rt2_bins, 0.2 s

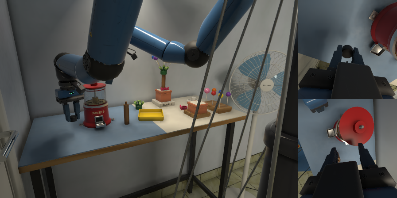R 595 59 228, 32 19 -93, 94 -21 28, 56. L 582 231 86, 0 -1 -100, 5 -100 1, 29. Camera -177 426 373, 75 -59 -28, -62 -79 -1

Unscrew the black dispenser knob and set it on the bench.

0 147 140 134 150 142 63 103 128 128 105 130 128 127 200
